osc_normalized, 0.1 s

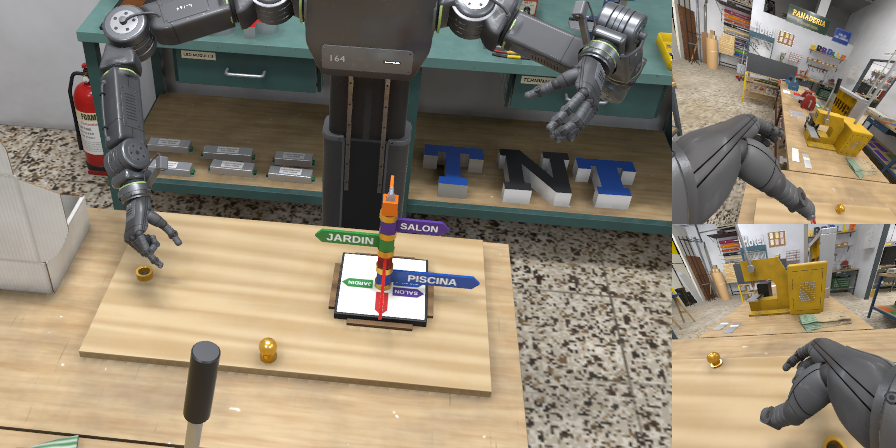R 547 -341 124, 19 69 -70, 96 -27 0, 37, tips 13 5 104, 12 73 106, 6 36 62, -8 34 55, -18 33 50. L 544 300 497, 23 -80 -55, -96 -28 0, 81, tips 13 10 103, 18 -89 104, 3 -89 105, -11 -90 102, -24 -88 86. Base. Camera 1658 73 1154, -77 -6 -64, -11 99 3

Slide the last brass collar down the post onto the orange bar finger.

[-0.048, -0.100, -0.080, 0.000, 0.000, 0.000, 0.09, 0.000, 0.000, 0.000, 0.000, 0.000, 0.000, 0.000, 0.000, 0.000, 0.000, 0.000, 0.000, 0.000, 0.000, 0.000, 0.000, 0.000, 0.000, 0.000, 0.000, 0.000, -1.00, 0.000, 0.000, 0.000, 0.000, 0.000, 0.000, 0.000, 0.000, 0.000, 0.000, 0.000, 0.000, 0.000, 0.000, 0.000, 0.000, 0.000, 0.000]
